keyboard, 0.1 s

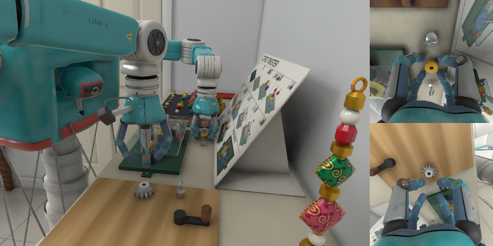R -72 226 427, 1 100 0, -23 0 97, 35, tips 0 -24 123, 24 0 123, 0 24 123, -24 0 123. L 71 300 721, 0 100 0, 78 0 62, 39, tips 0 27 123, 26 0 123, 0 -26 123, -26 0 123. Base. Camera 314, 1 34 94, 100 -3 0

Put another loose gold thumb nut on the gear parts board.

R> r2 w7 e12
